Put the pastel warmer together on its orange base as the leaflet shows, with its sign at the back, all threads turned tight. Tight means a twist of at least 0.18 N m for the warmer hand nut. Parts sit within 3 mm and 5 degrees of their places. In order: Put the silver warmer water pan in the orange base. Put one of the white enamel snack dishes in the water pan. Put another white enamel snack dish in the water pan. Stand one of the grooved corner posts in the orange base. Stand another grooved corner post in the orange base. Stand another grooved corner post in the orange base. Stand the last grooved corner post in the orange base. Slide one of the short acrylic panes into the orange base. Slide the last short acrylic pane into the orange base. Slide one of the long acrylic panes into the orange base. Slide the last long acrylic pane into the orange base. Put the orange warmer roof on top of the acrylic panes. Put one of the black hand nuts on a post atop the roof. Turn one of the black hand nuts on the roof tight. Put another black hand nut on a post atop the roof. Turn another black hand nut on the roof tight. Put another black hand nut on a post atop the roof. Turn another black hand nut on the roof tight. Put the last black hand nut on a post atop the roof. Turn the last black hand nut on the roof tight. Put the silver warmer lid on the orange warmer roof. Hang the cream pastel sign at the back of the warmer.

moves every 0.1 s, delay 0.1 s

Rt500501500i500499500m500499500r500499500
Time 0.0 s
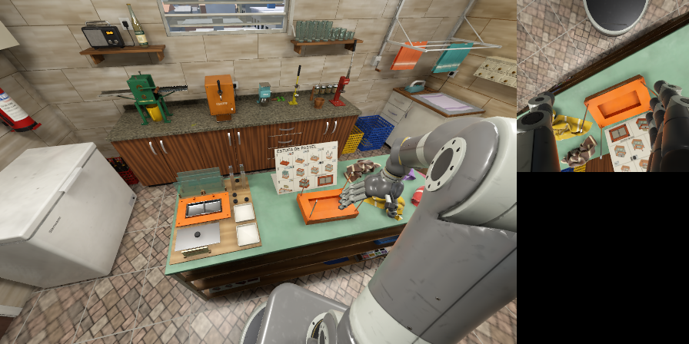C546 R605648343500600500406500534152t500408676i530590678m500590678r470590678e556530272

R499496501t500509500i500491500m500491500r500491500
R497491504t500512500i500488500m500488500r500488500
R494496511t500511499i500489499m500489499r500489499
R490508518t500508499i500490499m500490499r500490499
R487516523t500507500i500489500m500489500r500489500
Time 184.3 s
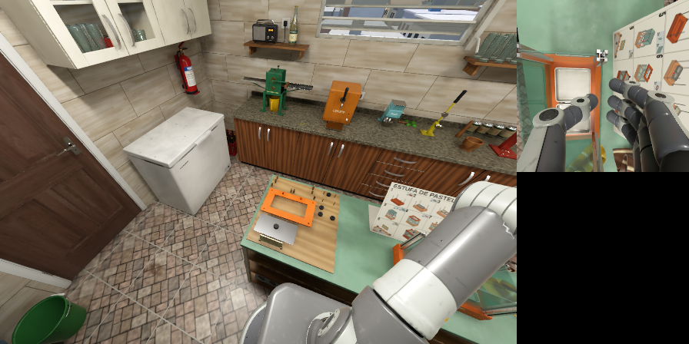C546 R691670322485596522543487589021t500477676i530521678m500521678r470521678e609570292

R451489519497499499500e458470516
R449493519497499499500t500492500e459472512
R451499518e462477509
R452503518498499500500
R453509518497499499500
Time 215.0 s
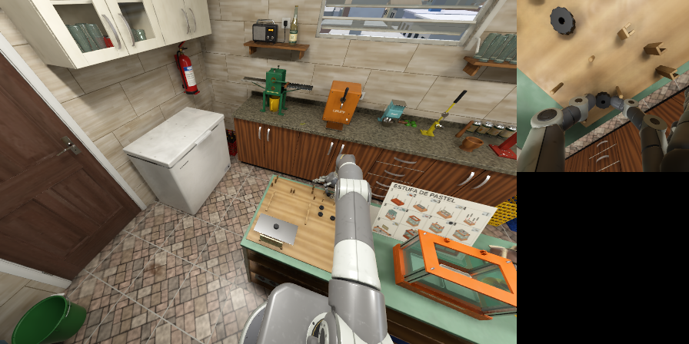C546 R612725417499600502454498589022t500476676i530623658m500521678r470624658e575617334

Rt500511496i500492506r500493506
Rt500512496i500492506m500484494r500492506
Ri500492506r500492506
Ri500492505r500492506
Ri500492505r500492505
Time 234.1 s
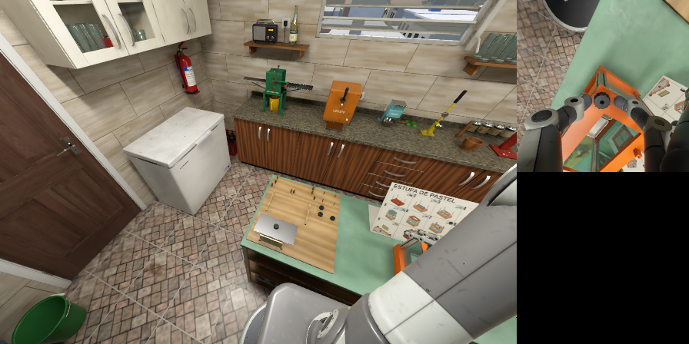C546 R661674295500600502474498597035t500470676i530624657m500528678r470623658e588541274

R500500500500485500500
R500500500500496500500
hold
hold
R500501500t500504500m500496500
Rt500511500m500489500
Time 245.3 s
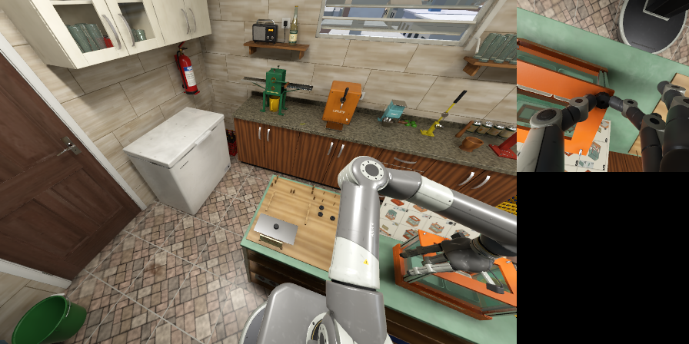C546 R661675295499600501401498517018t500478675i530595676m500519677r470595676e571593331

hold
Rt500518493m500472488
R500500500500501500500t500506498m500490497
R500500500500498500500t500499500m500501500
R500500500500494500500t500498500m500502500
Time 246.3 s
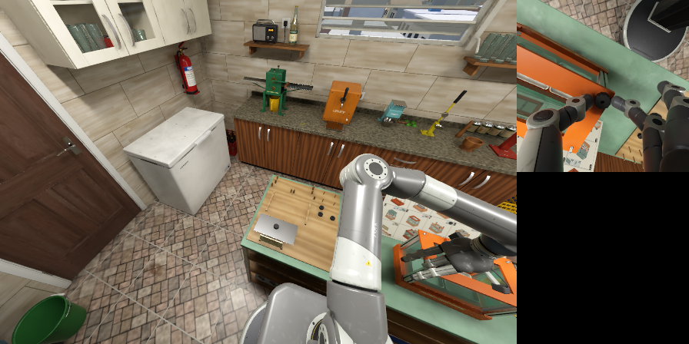C546 R661674295498600500400498495029t500472675i530596676m500524677r470596676e572589329

R500500500t500498500i500517491m500503500r500523486
Ri500516489m500502501r500519487
Ri500514489m500502501r500512491
Rt500503501i500512490m500497501r500509492
Rt500511501m500489500
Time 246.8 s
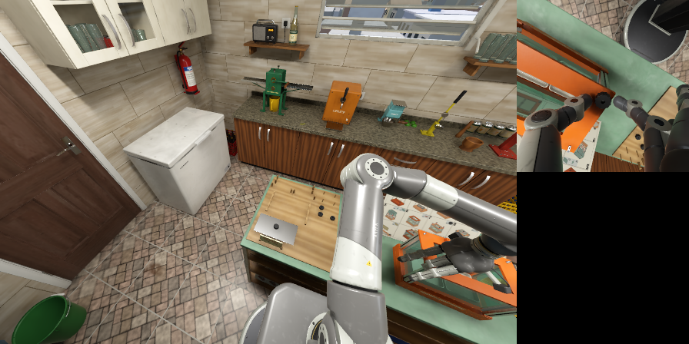C546 R661674295498600500400498494033t500471675i530620660m500527678r470622659e572588329

R499501500499500500500t500505499i500502498m500490497r500501499
Rt500502500i500502499m500497500r500503497
Rt500503499m500495499
Rt500514495i500496503m500481493r500501499
R500500500500501500500t500524491i500493506m500467485r500497502
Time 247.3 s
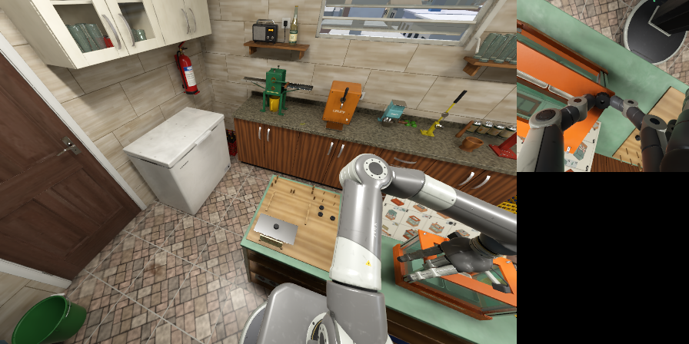C546 R661675295498600499400498494020t500477676i530624658m500520678r470620661e571589329

R500500501500504500500t500527488i500493506m500462480r500494505
R500500501500506500500i500492506r500493505
R500500500500507500500t500525489i500492506r500495504
R500500500500509500500i500492506m500464481r500496503
R500500500500509500500t500524489i500492505r500494504
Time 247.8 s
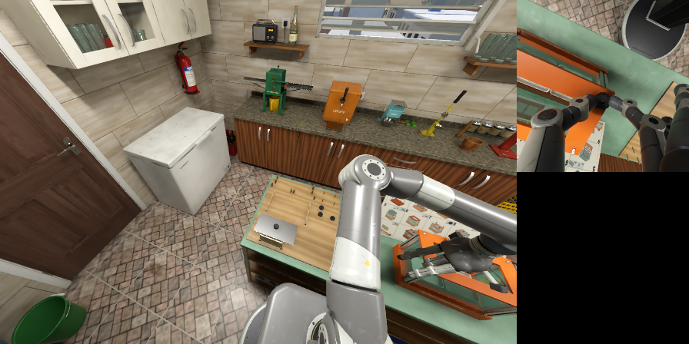C546 R661675295498600500400498506017t500478675i530612667m500519677r470611668e571591330

R500500500500508500500i500492505r500497502
R500500500500507500500i500492505e499508503
R499500500500506500500i500492505r500499501
R499500500500505500500
R500500500501505500500
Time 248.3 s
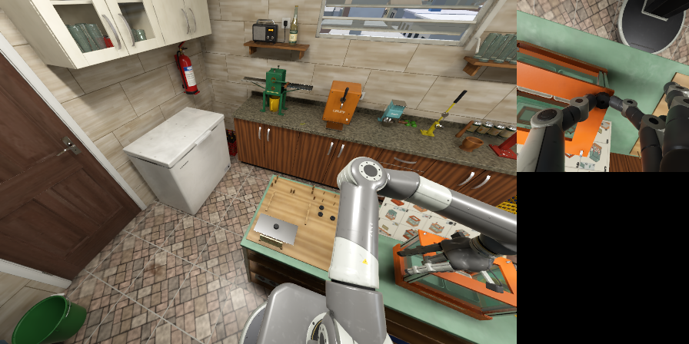C546 R661675295498600500401498516018t500478675i530600674m500519677r470607671e571594331

Ri500499500r500501500
hold
hold
R499500500500500499500t500513495m500480492
R499500500500499499500t500499500m500499500r500499500
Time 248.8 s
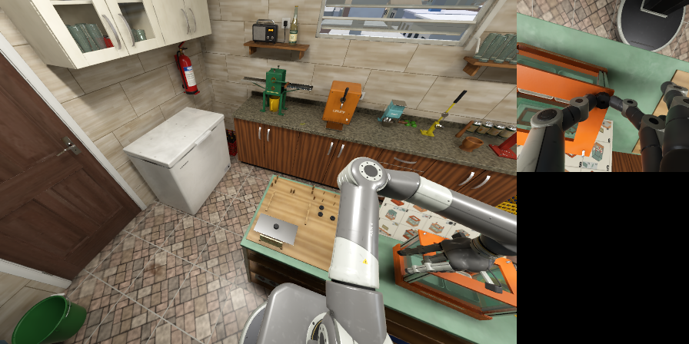C546 R661675295498600500401498517018t500478675i530599674m500519678r470607671e571594331

R500500500500498500500t500499500i500500501m500501500r500501500
R500500500500496500500t500498500m500503500r500501500
Rt500497500m500503500
Rt500494500i500506496m500506500r500506496
Rt500493500i500510494m500506500r500511492
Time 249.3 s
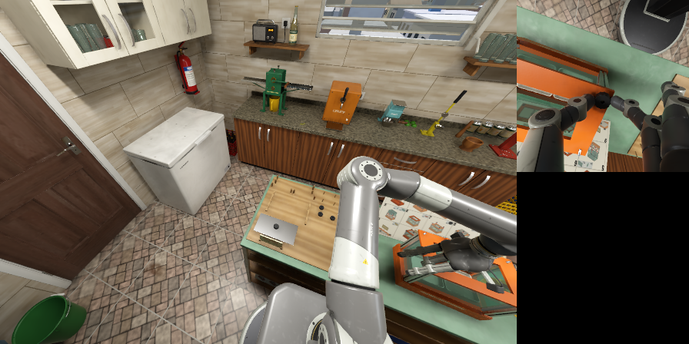C546 R661675295498600500401498512027t500474676i530600675m500524678r470607671e571593331

Rt500496500i500518487r500510493
Ri500516488m500502500r500506495
R500498500i500510492r500506495
R499488501500498500500i500509493r500508493
R497478504500496500500i500507495r500508493
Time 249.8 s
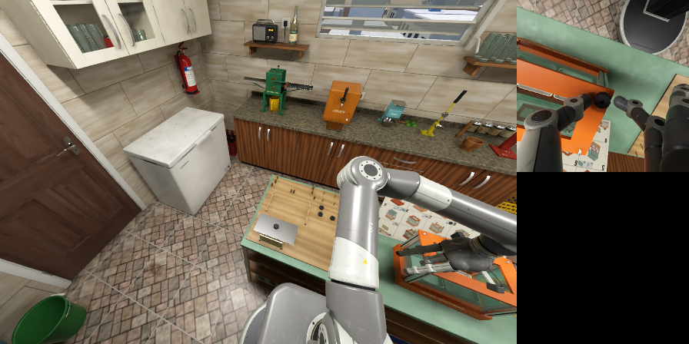C546 R661673295498600500401498511035t500470676i530616664m500528678r470620661e570591330

R491478510500489500500
R485485518499481500500i500505495
R477498528499472500500
R472509535500466501500
R470517537500463501500i500502498
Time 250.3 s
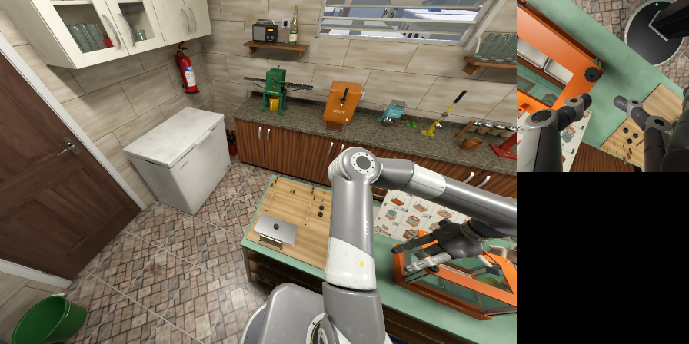C546 R651668307498600499405498470035t500470676i530624658m500528678r470624657e557582329

R470522536500462500500
R470524536500463500500
R470524536500463500500
R470524536500463500500
R470524536500463500500
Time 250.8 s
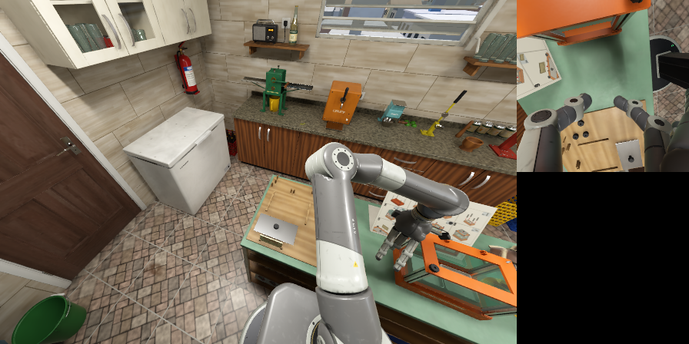C546 R635681327499600498449498414035t500470676i530624657m500528678r470625657e542579329

R470524536500462500500
R470523536500463501500e482501499
R470523536501464501500
R470524536501463500500
R470523536501463500500
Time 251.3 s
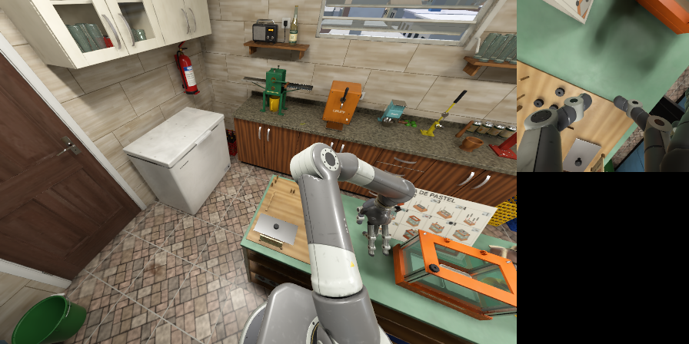C546 R618695347500600497519497402035t500470676i530624657m500528678r470625657e533579328

R470523536501464500500
R470523536501464500500
R470523536500463500500
R471523535500463500500e493510503
R471523535501464500500
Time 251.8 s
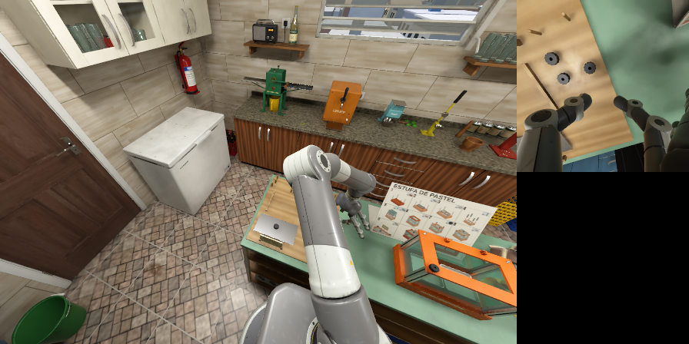C546 R601707367501600498579497439035t500470676i530624657m500528678r470625657e529582329

R474521532501468500500
R477518528501472500500
R483515520501479500500
R489512513501487500500
R495507506501494500500
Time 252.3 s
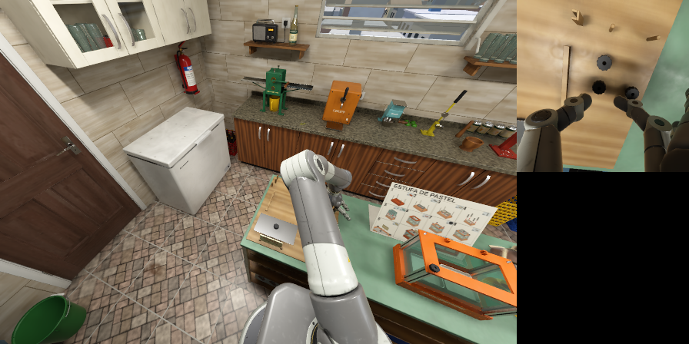C546 R590717380502600499598498482035t500470676i530624657m500528678r470625657e528587331

hold
hold
hold
R500508501
R500517502500500501500
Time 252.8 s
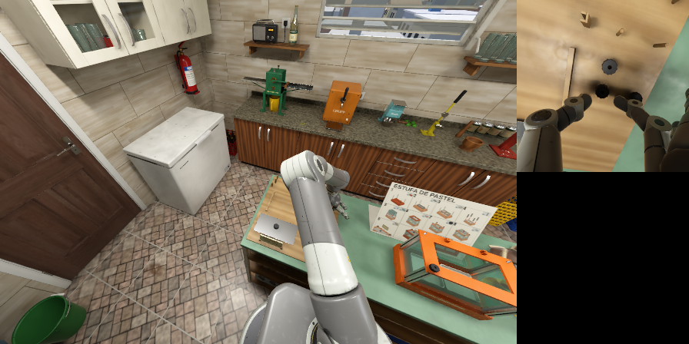C546 R590719381502600500599498483035t500470676i530624657m500528678r470625657e529588331

R501518502
R501514501
R500508499
hold
hold
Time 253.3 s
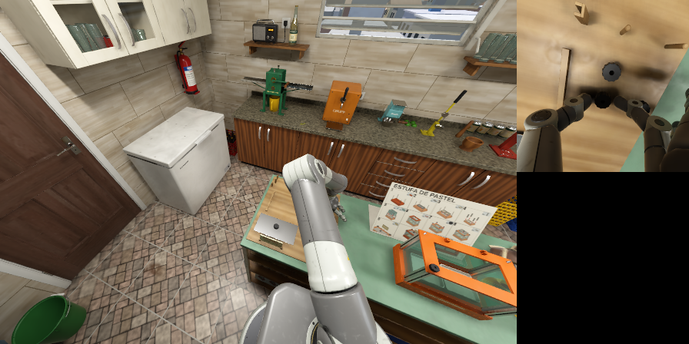C546 R590725381501600500599499483035t500470676i530624657m500528678r470625657e531593333

Rt500504500m500496500
Rt500512500m500489500
Rt500503499i500499501m500496499r500499501
Rt500502500i500501500m500498500r500501500
Rt500501500m500497499
Rt500507498i500496504m500490497r500496503
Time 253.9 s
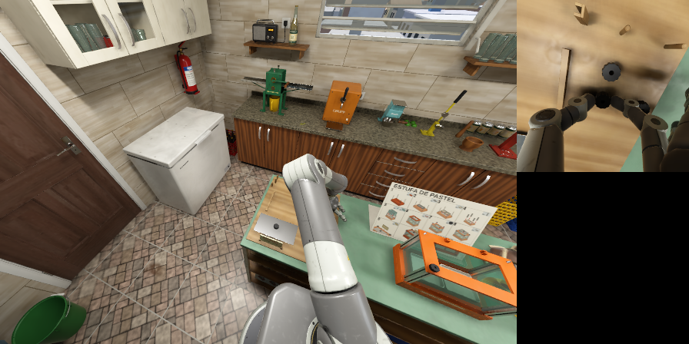C546 R590725381501600500599498483024t500475675i530625656m500522678r470625657e530592333

Rt500511497i500493506m500484495r500493506
Rt500512496i500493506m500483494r500490508
Ri500492506r500493506
Ri500492506r500495504
Ri500492506r500497502
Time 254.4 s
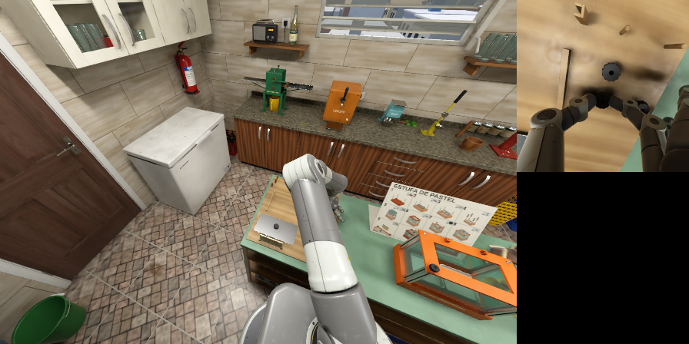C546 R590725381501600500599498483019t500477675i530617664m500519677r470612668e530592333

Ri500492505r500497502
Ri500492505
R500498500i500492505r500498501
R502490498500499500500i500492505r500498501
R506482495500497500500i500492504r500498501
